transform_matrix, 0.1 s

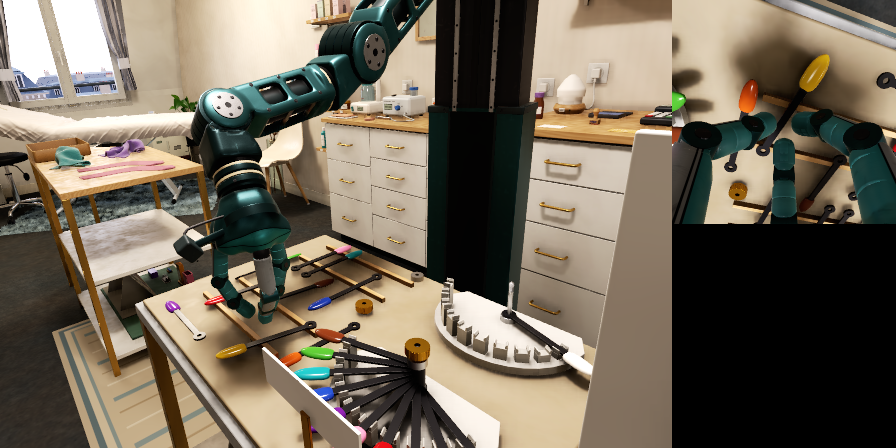R 638 22 82, 0 0 -100, -41 -91 0, 15, tips 0 -16 152, 14 8 152, -13 8 153. Base. Camera 942 424 377, -71 -61 -35, -63 77 -6
matrix: 0.914 -0.406 0.000 0.638 -0.406 -0.914 -0.002 0.022 0.001 0.002 -1.000 0.082; gripper: 0.015; thumb: 0.000 -0.016 0.152; index: 0.014 0.008 0.152; middle: -0.013 0.008 0.153
base: 0.000 0.000 0.000

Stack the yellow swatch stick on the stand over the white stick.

matrix: 0.914 -0.405 0.000 0.638 -0.405 -0.914 -0.002 0.022 0.001 0.002 -1.000 0.073; middle: -0.014 0.008 0.153
